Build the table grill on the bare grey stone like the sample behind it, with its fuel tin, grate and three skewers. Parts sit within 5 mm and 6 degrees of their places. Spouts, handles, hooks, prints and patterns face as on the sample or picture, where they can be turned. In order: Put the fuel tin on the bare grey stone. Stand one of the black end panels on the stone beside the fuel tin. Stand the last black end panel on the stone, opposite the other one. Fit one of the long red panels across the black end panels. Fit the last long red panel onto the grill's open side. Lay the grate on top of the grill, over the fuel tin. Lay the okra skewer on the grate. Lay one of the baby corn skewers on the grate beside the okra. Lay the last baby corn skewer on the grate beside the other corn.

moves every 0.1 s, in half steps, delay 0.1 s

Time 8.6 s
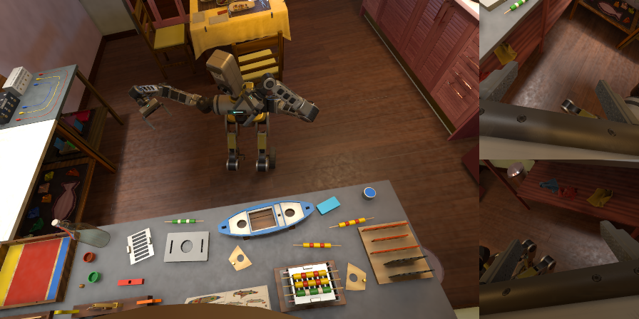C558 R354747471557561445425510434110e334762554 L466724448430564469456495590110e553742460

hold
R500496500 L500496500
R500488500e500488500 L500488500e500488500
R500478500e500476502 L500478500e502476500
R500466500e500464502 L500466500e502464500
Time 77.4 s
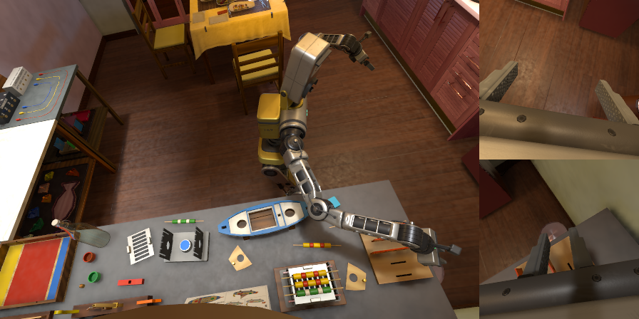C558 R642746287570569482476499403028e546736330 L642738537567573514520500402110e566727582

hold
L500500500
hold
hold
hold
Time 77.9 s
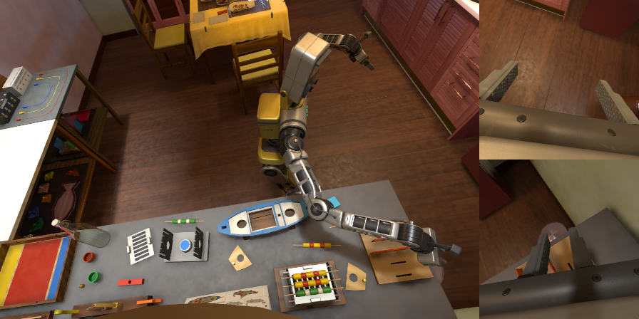C558 R642746287570569482475499403028e546736330 L642738537567573514520500402110e566727582

R494522508500494502500
R486546518500488502500
R480572526502482502500
R474588532502478504500
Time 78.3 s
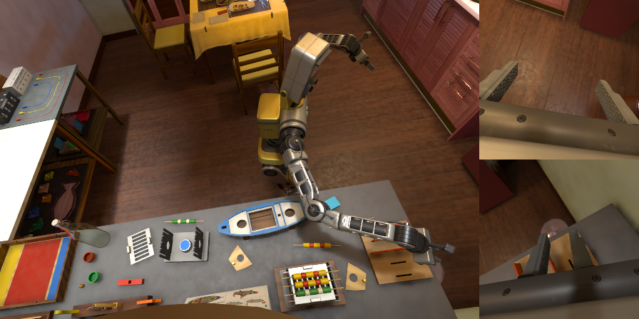C558 R640753290570570486481499402028e542738329 L642738537567573514520500402110e566727582

R473596536500476506500
R473598536500474506500
R473596536502474506500
R475588534502478504500
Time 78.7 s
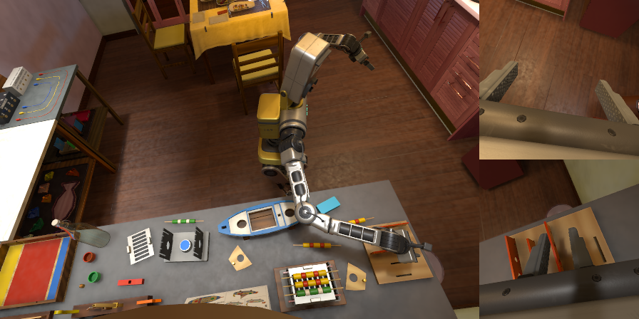C558 R634774297569573499499499400028e532740328 L642738537567573514520500402110e566727582

R478570526500482504500
R484548516500488504500
R494524508500494502500
hold
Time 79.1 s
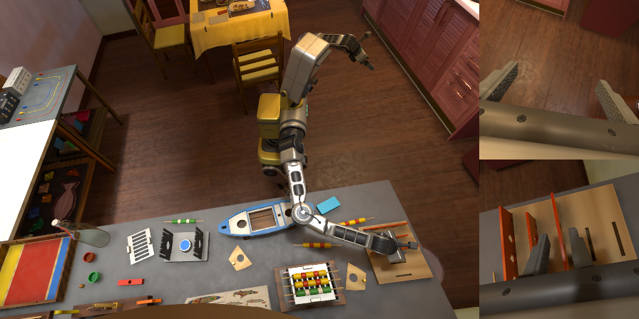C558 R630787302566575507511500401028e528741328 L642738537567573514520500402110e566727582

hold
hold
R512514502502500500500
R524528504
R530536504
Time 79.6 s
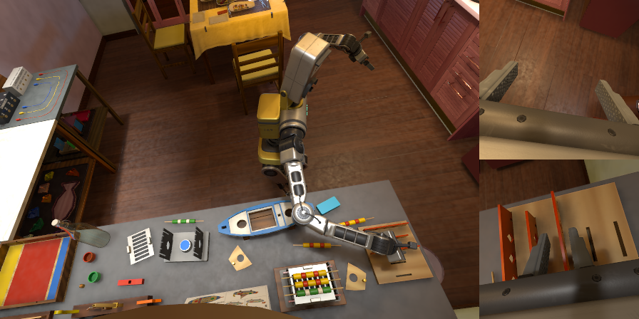C558 R631789303566574508511500401028e529743328 L642738537567573514520500402110e566727582

R528536504
R522534504
R514528500
R506516500
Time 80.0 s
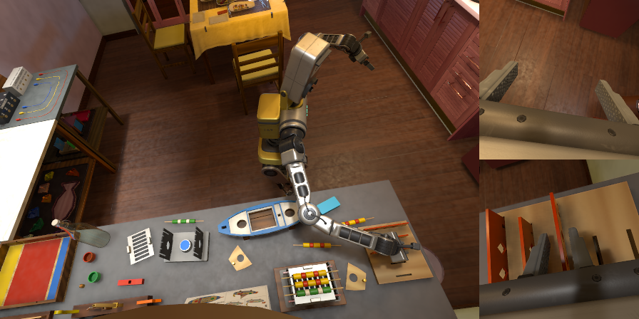C558 R637796304566574508512501401028e536749330 L642738537567573514520500402110e566727582

hold
hold
hold
R500500498500500500472
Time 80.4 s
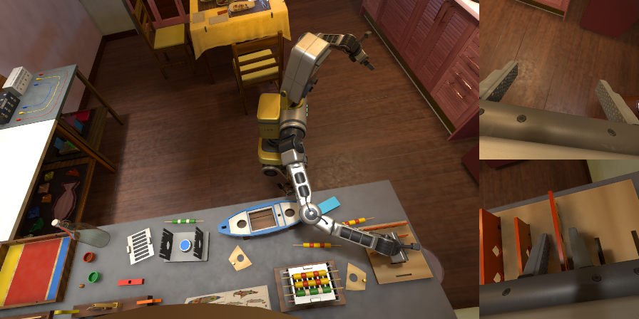C558 R638798304566574508511500401028e537750331 L642738537567573514520500402110e566727582

hold
hold
hold
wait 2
R500480500
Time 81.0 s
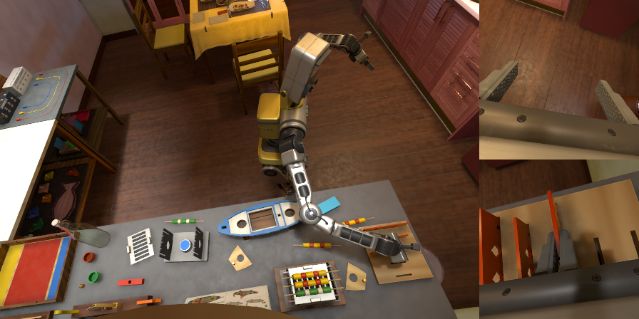C558 R638799303566575508511500401004e537750331 L642738537567573514520500402110e566727582

R498458500
R494442498500498500500
R488436498500496500500
R468430492500490500500
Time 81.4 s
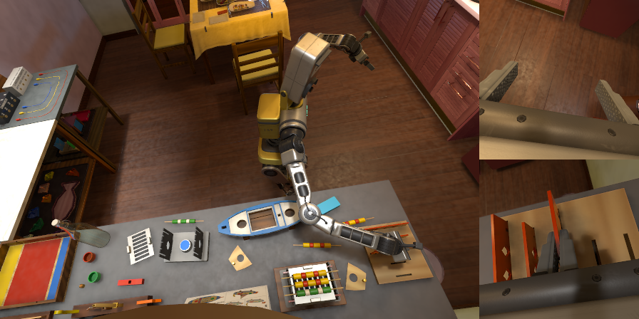C558 R637791303566574508512500401004e535747330 L642738537567573514520500402110e566727582

R450426489500484500500
R440422485500480500500
R438424487500480500500
R436426487502480500500
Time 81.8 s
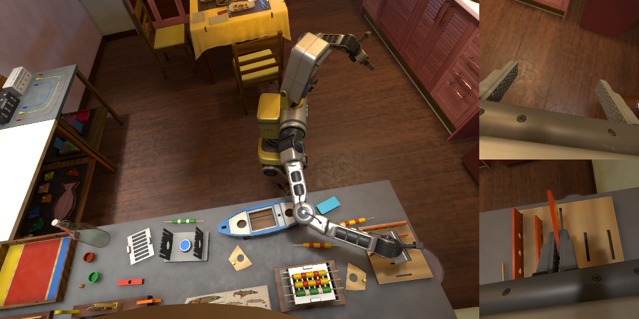C558 R628775301565574515522500402004e529740328 L642738537567573514520500402110e566727582

R436426487502480500500
R438426485500480500500
R438426485500480500500
R440430487500480500500
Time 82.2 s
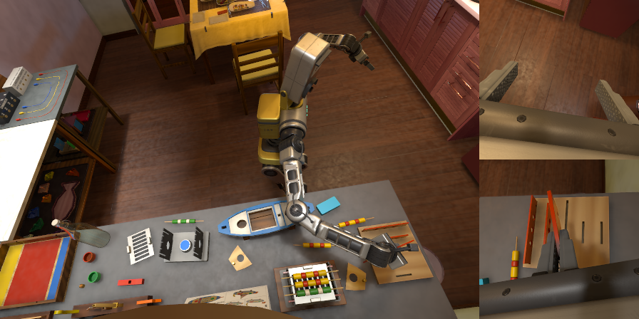C558 R614759298562574525536500407004e523733327 L642738537567573514520500402110e566727582

R444434487500482500500
R458450491500486502500
R472468494500492502500
R488486496500496500500
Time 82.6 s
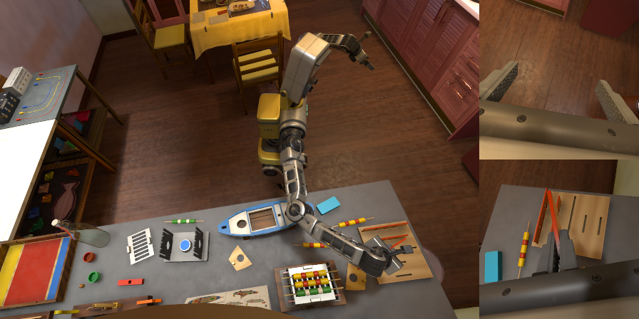C558 R602745295559574533549500413004e525732327 L642738537567573514520500402110e566727582

R496496498
hold
hold
B498500499
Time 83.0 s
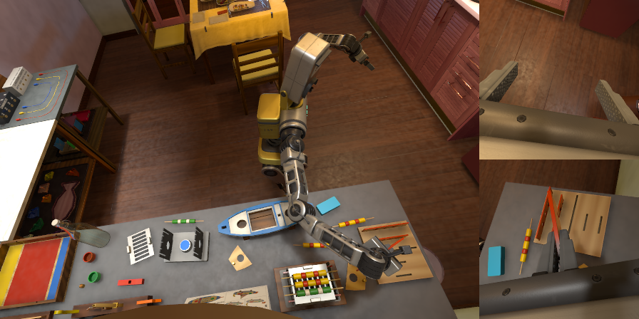C558 R600743295558574534550500413004e526732327 L642738537567573514520500402110e566727582

B492500498
B483500496
B473500493
B464500490
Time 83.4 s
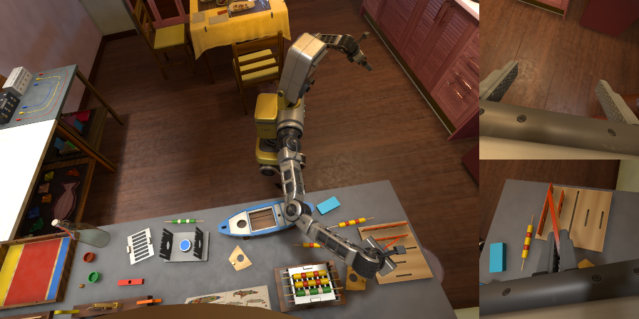C558 R594743295558574533549500413004e522732327 L638738536567573513519500402110e563727582

B456501489
B450501487
B444501486
B439501484
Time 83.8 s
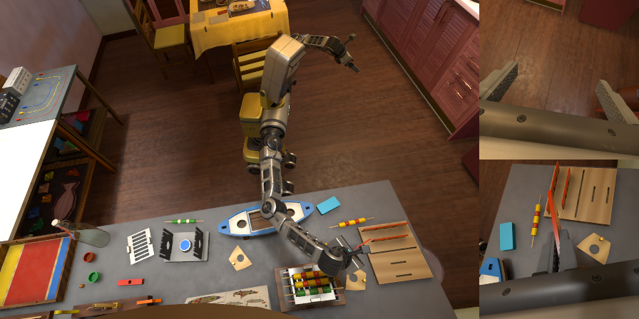C558 R568743295560574531546500411004e500732331 L621738535567573511516500401110e549727584

B435501483
B433501482
B431501482
B431501482
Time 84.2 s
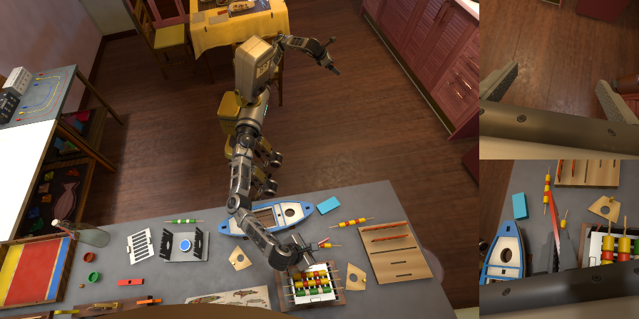C558 R531743298561574528541500409004e465732337 L597738535568573507510500401110e528727587

B433501483
R500500500500500502500 B435501483
R502500500 B439501484
B444501485
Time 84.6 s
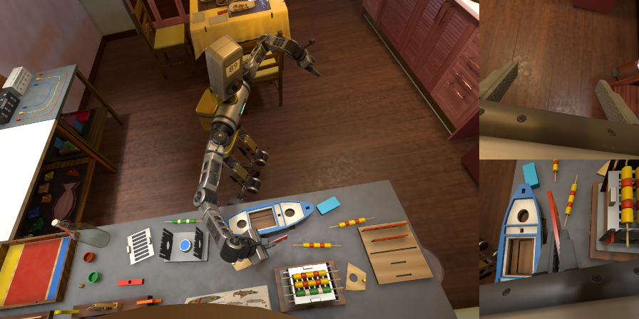C558 R494743303562574525536501407004e430732345 L572738536568573504505500400110e506727592

B449501487
B456500489
B464500491
B472500492
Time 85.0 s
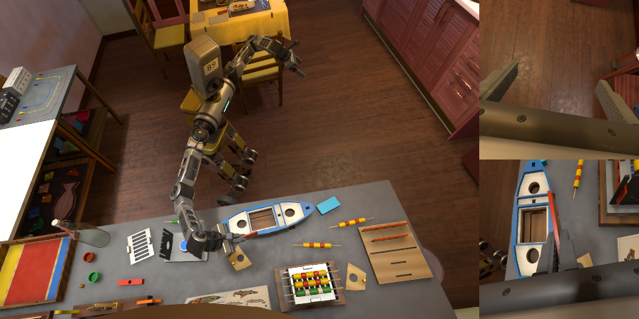C558 R467743308563574522533500406004e403732353 L553738538568573501501500400110e489727596

B481500494
B490500497
B497500496
B500500484
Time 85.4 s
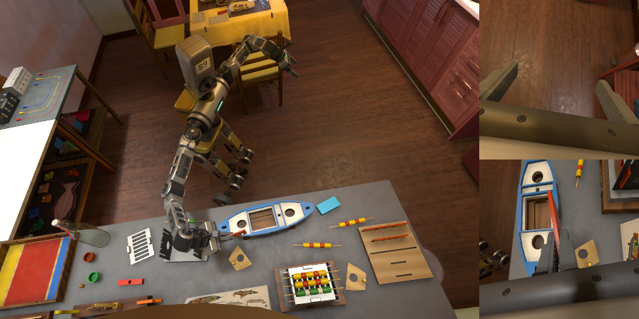C558 R457743309563574521531501405004e392732356 L547738538568573500500500400110e482727598

B501500467
R496498498 L500500498 B500500451
R496498500 L500500496 B499500440
R496500500 B499500435
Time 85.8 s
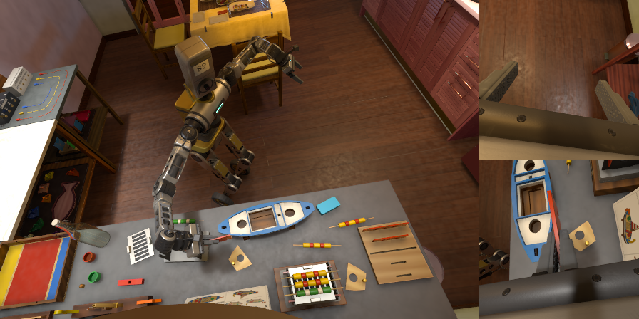C558 R438743305565574514521501402004e381732358 L553738522568573492489500401110e492727591

B500500435
B500500441
B500500452
B500500466
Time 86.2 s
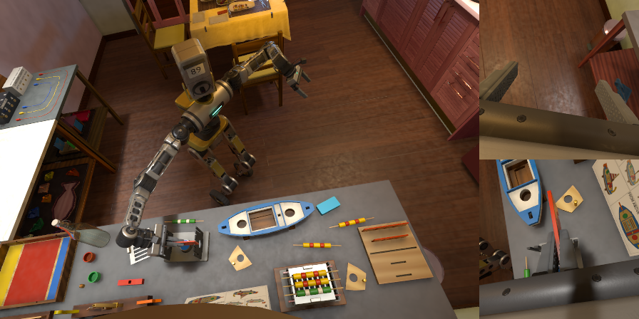C558 R403743304567574502502501400004e357732367 L557738495565573480470500405110e511727574

R502498502 L500500502 B500500483
R504500502
R506500500 L500500504
hold
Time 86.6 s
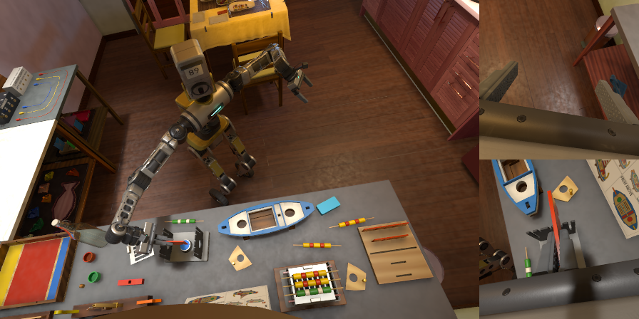C558 R395743305567574499497501400004e349732371 L557738489564573477466500406110e516727567

R500498500
hold
hold
hold
R504516494
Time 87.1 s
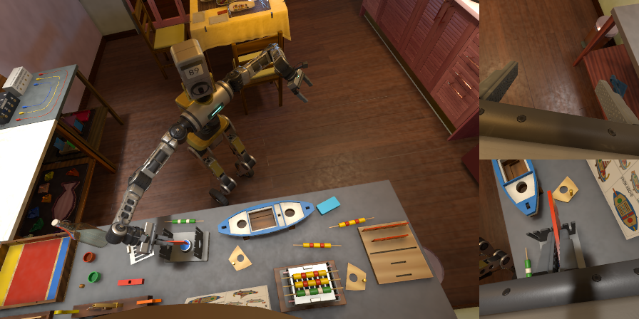C558 R395743305567574499497501400004e350732371 L557738489564573477466500406110e516727568

R510536488500498500500
R516554484500496500500
R516558482498496500500
R514550486
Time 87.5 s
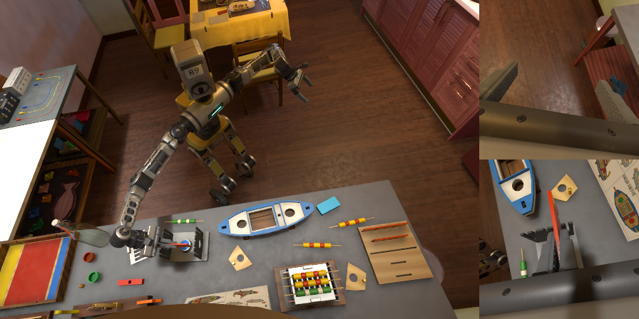C558 R397750303567574500499501400004e351733370 L557738489564573477466500406110e516727568

R508536490500498500500
R504518494
hold
hold
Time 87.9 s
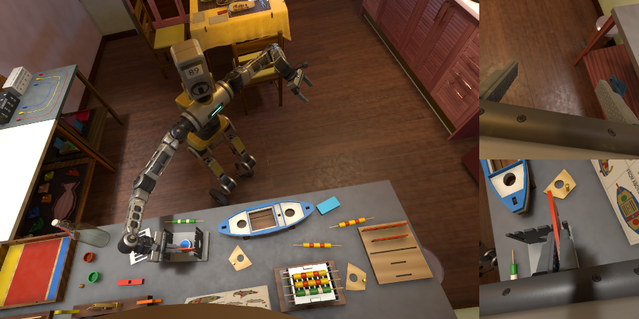C558 R399758300567574501501500400004e353736369 L557738489564573477466500406110e516727568

hold
hold
R500514500500500502500
R498530500
R500536500
